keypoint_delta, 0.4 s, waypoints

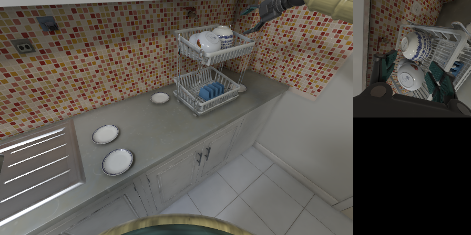R 359 134 879, -48 52 71, 30 85 -43, 79. Base. Camera 1495, 0 67 74, 100 0 0

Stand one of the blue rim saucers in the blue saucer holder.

R482506416491534478503505484
